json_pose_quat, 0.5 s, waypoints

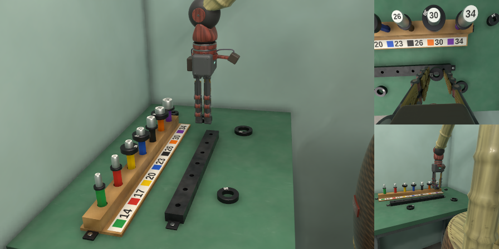R 612 -110 902, 1 -1 -100, 0 -100 1, 39. Camera 419 789 1268, 24 -88 -40, -97 -25 -3
{"arm": {"position": [0.612, -0.110, 0.902], "rotation": [0.007, 1.000, 0.001, 0.003], "gripper": 0.039}}

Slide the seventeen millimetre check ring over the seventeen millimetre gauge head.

{"arm": {"position": [0.697, 0.077, 0.940], "rotation": [-0.001, 1.000, 0.001, 0.004], "gripper": 0.034}}
